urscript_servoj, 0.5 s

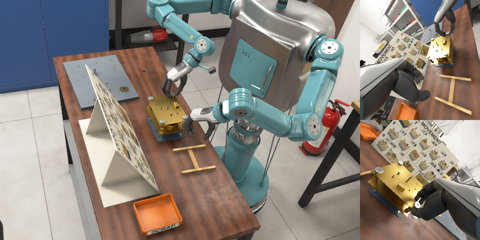R joints 93 35 -102 131 43 -98 114, 431 -136 971, 5 -2 -100, 95 -31 5, 20, tips 15 30 124, 24 65 125, 7 65 125. L joints 65 25 -38 84 71 -87 -26, 559 123 1031, -1 0 -100, -42 91 0, 33, tips 16 -23 124, 21 -71 126, 4 -71 126. Torso joints 330. Base. Camera 1267 646 1892, -55 -48 -68, -73 67 12
servoj([1.6234, 0.6133, -1.7807, 2.2788, 0.7433, -1.7176, 1.9977]) # right
rq_move(201) # right
set_thumb([0.015, 0.030, 0.124]) # right
set_index([0.024, 0.065, 0.125]) # right
set_middle([0.007, 0.065, 0.125]) # right
servoj([1.1411, 0.4338, -0.6585, 1.4584, 1.2344, -1.5118, -0.4477]) # left
rq_move(166) # left
set_thumb([0.016, -0.023, 0.124]) # left
set_index([0.021, -0.071, 0.126]) # left
set_middle([0.004, -0.071, 0.126]) # left
set_torso([0.330])
set_base([0.000, 0.000, 0.0000])

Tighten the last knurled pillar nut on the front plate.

servoj([1.7035, 0.8404, -1.8690, 2.3346, 0.6789, -1.2178, 1.4687]) # right
rq_move(200) # right
set_thumb([0.015, 0.029, 0.124]) # right
set_middle([0.006, 0.065, 0.125]) # right
servoj([1.1424, 0.4341, -0.6581, 1.4596, 1.2350, -1.5131, -0.4465]) # left
rq_move(165) # left
set_thumb([0.015, -0.022, 0.125]) # left
